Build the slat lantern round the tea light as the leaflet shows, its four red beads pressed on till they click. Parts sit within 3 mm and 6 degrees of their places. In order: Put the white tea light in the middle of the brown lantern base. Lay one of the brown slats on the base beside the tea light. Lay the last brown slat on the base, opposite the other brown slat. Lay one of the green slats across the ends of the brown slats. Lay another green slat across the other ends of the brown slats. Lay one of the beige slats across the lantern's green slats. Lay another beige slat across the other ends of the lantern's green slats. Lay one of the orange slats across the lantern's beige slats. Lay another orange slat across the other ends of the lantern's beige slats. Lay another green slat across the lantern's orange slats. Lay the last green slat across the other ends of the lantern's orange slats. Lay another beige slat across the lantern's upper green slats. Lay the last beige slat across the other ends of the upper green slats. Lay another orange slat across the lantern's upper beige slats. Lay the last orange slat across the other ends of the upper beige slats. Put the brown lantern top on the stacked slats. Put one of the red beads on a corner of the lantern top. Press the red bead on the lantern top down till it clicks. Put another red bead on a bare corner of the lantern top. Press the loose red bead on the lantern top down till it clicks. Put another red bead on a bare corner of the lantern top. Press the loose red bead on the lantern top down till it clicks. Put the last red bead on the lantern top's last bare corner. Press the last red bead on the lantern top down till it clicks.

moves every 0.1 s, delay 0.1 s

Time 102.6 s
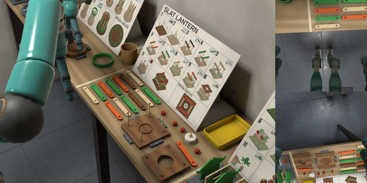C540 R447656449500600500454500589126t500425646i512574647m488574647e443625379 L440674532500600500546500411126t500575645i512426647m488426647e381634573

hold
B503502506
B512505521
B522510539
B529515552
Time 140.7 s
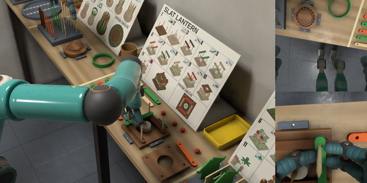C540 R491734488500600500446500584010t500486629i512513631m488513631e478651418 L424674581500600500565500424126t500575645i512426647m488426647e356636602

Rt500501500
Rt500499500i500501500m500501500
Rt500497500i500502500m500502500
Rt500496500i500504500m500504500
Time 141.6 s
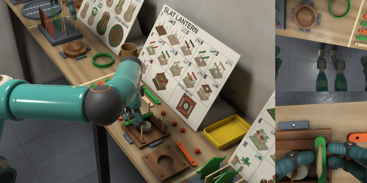C540 R491734488500600500446500584018t500482629i512517631m488517631e478651418 L424674581500600500565500424126t500575645i512426647m488426647e356636602

R500490500
R500478500
R500463499
R498454502500502500500
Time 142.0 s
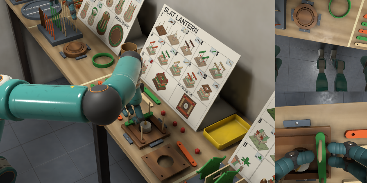C540 R492725488500600501446500584018t500482629i512517631m488517631e476649416 L424674581500600500565500424126t500575645i512426647m488426647e356636602

R489466515500513500500
R480486529499525500500
R474503539499532501500e510493535
R471512543500536500500
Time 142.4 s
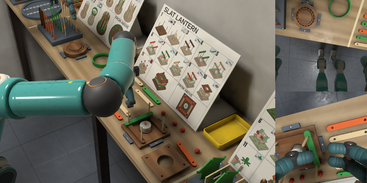C540 R484717499500600500475500597018t500482629i512517631m488517631e478646425 L424674581500600500565500424126t500575645i512426647m488426647e356636602

R470515543500537500500
R470516543500537500500
R471516543501537500500
R471516543501538500500e500501550
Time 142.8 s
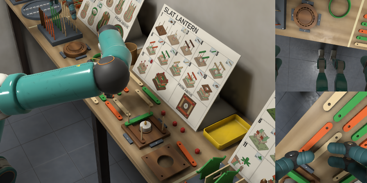C540 R470724517500600500530500595018t500482629i512517631m488517631e481647445 L424674581500600500565500424126t500575645i512426647m488426647e356636602

R471515542501538500500
R471515541501536499500
R475513535501531500500
R481510528501524500500
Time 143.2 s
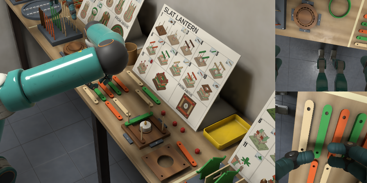C540 R456730536500600500577500564018t500482629i512517631m488517631e478648466 L424674582500600500565500424126t500575645i512426647m488426647e356636602

R489506518501516500500
R494503509500508500500
R498501503500503500500
hold
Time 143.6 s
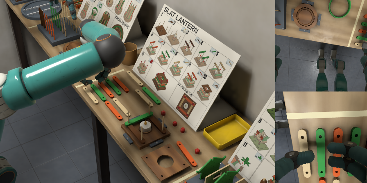C540 R454732540500600500583500555018t500482629i512517631m488517631e477650472 L424674581500600500565500424126t500575645i512426647m488426647e356636602

hold
hold
R499511500
R498520501e500507505
R499520501
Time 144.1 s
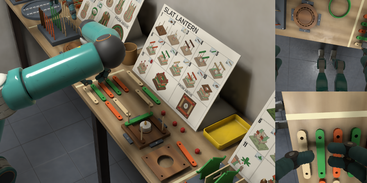C540 R453736540500600500583500555018t500482629i512517631m488517631e477651473 L424674581500600500565500424126t500575645i512426647m488426647e356636602

R500515501
R500509500
Ri500501500
hold
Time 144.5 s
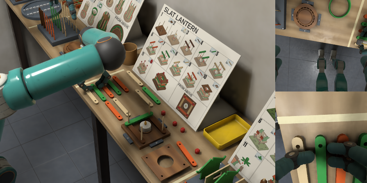C540 R453740540500600500583500555018t500482629i512517631m488517630e477653474 L424674581500600500565500424126t500575645i512426647m488426647e356636602

Rt500499501m500501500
hold
Rt500502501i500498500m500498500
Rt500504501i500495500m500496500
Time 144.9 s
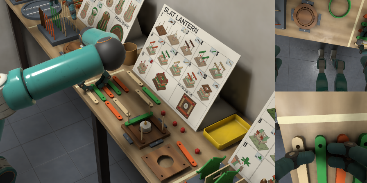C540 R453740540500600500583500555017t500482628i512517630m488517630e477653474 L424674581500600500565500424126t500575645i512426647m488426647e356636602

Rt500504501
Rt500504501i500495501m500496501
Rt500503501i500495501m500496501
Rt500499500i500499500m500501500
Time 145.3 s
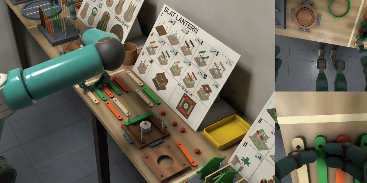C540 R453740540500600500583500555010t500486629i512513631m488513630e477653474 L424674581500600500565500424126t500575645i512426647m488426647e356636602

Rt500501498i500498498m500499498
Rt500502498
R499502499t500503499i500497499m500497500
Rm500498500
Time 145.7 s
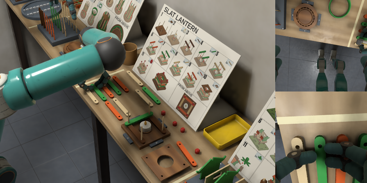C540 R453740540500600500583500555010t500485629i512513631m488513630e477653474 L424674581500600500565500424126t500575645i512426647m488426647e356636602

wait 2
R500499499
R500493499
R501481497500498500500t500504498m500497499
R505470492500494500500
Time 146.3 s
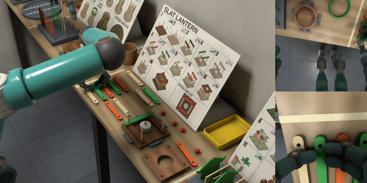C540 R453736540500600500583500556010t500485629i512512631m488513630e477651473 L424674581500600500565500424126t500575645i512426647m488426647e356636602

R516469476500484500500
R526472462500473500500t500503498e508486452
R531474454500468501500e506488445
R531475453499467501500e503492444
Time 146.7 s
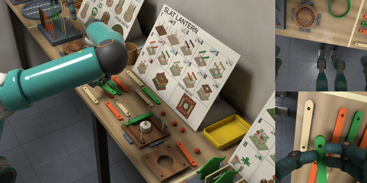C540 R464723525500600501559499581010t500485629i512512631m488513630e480645454 L424674581500600499565500424126t500575645i512426647m488426647e356636602

R531476453499467500500e499494446
R532479453499466500500m500498499e496498447
R533486452499466500500e493501449
R533494450499466500500e490503450
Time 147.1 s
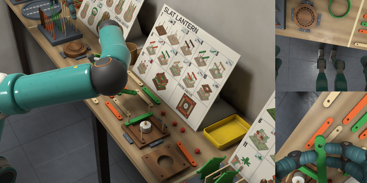C540 R480714502500600501506499600010t500485629i512512631m488513630e479644430 L424674581500600499565500424126t500575645i512426647m488426647e356636602

R534498449499466500500
R534501450499467500500
R532503453500469500500
R529502458500472500500
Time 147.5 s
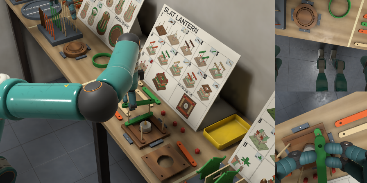C540 R495714481500600501460499591010t500485629i512512631m488513630e474647411 L424674581500600500565500424126t500575645i512426647m488426647e356636602

R521501470500479500500
R512501483499488500500
R505501493499495499500
hold
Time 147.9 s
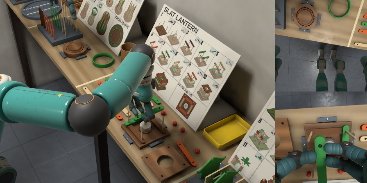C540 R500715474500600500445500584010t500485629i512512631m488513630e471648405 L424674581500600500565500424126t500575645i512426647m488426647e356636602

hold
R505503493
R510506487500501500500
R508509489
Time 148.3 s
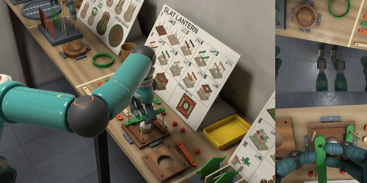C540 R503716471500600500446500584010t500485629i512512631m488513630e470648404 L424674581500600500565500424126t500575645i512426647m488426647e356636602

R502509496
R500509500
R500510501
R500515500
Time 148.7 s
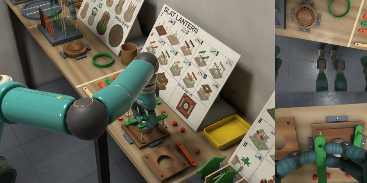C540 R503721470500600500446500584010t500485629i512512631m488513630e470649404 L424674581500600500565500424126t500575645i512426647m488426647e356636602

R500521500
R500526500
R500526501
R500520500
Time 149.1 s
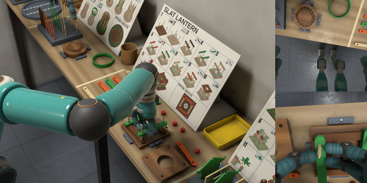C540 R503732470500600500446500584010t500485629i512512631m488513630e472651405 L424674581500600500565500424126t500575645i512426647m488426647e356636602

R500513500e502499504
R500506500
hold
hold
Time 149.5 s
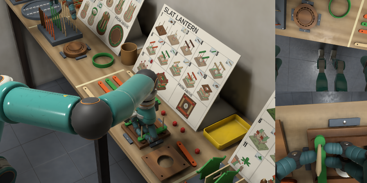C540 R503734470500600500446500584010t500485629i512512631m488512630e472651406 L424674581500600500565500424126t500575645i512426647m488426647e356636602

hold
Rt500501499i500499499m500499499
Rt500501500i500499500m500501500
Rt500498500i500502500m500502500
Rt500497500i500503500m500503500
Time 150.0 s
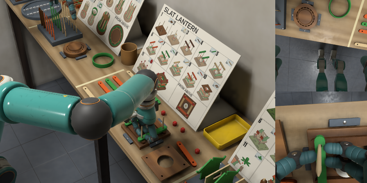C540 R503734470500600500446500584011t500485629i512513631m488513630e472651406 L424674581500600500565500424126t500575645i512426647m488426647e356636602

Rt500496500i500505500m500504500
hold
Ri500502500m500504501
hold
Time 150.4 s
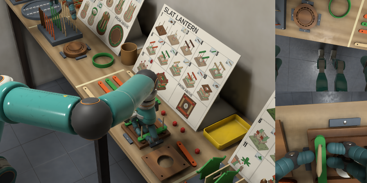C540 R503734470500600500446500584018t500481629i512517631m488516630e472651406 L424674581500600500565500424126t500575645i512426647m488426647e356636602

Rm500503501
hold
hold
hold
R500490501
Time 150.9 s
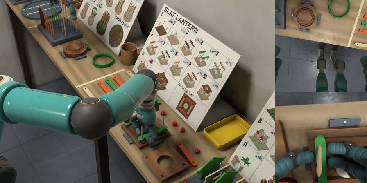C540 R503734470500600500446500584019t500481629i512517631m488518630e472651406 L424674581500600500565500424126t500575645i512426647m488426647e356636602

R500478501
R500463500i500501500m500499500
R500453502500502500500m500499500
R499461517500512500500
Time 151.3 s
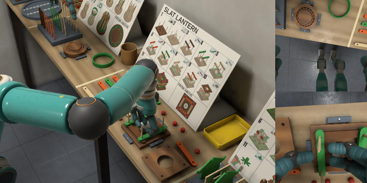C540 R503717472501600501449500586020t500481629i512517631m488518631e470649404 L424674581500600500565500424126t500575645i512426647m488426647e356636602

R498477534500522501500
R498491546499530501500
R497499551500534500500e518495544
R497502552500535500500
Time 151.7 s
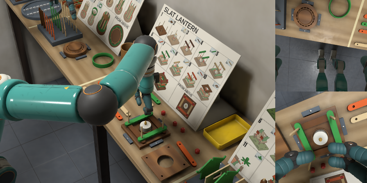C540 R502713489500600500486500599020t500481629i512518631m488518631e477647419 L424674582500600500565500424126t500575645i512426647m488426647e356636602

R497503551500535500500
R497509549500535500500
R498515547500535499500
R498522545500535499500e505505545
